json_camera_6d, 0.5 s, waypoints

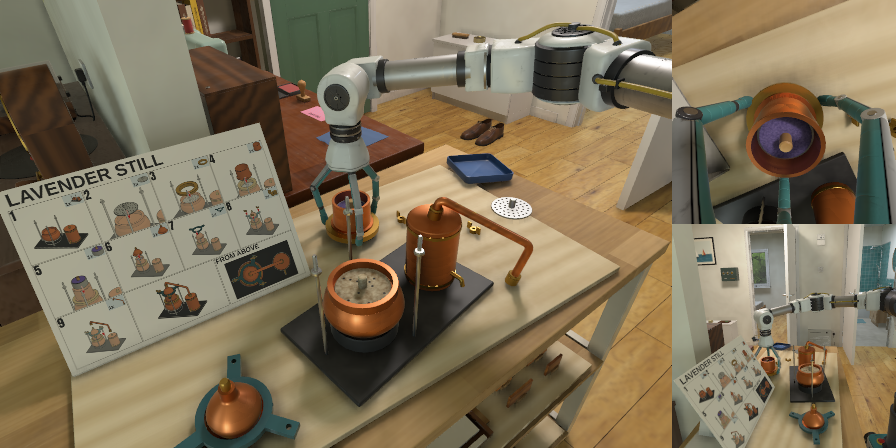R 33 0 915, 7 81 58, 95 13 -29, 108, tips 0 -58 199, 53 32 199, -53 31 200. Base. Camera 1329, -7 -81 -58
{"arm": {"position": [0.033, 0.000, 0.915], "rotation": [0.310, -0.573, 0.759, 0.948, 0.127, -0.292], "gripper": 0.108, "thumb": [0.000, -0.058, 0.199], "index": [0.053, 0.032, 0.199], "middle": [-0.053, 0.031, 0.200]}, "base": [0.000, 0.000, 0.000]}

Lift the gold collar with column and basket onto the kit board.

{"arm": {"position": [0.034, 0.005, 0.918], "rotation": [0.310, -0.574, 0.758, 0.948, 0.128, -0.291], "gripper": 0.114, "thumb": [0.000, -0.061, 0.199], "index": [0.056, 0.034, 0.199], "middle": [-0.056, 0.033, 0.199]}, "base": [0.000, 0.000, 0.000]}
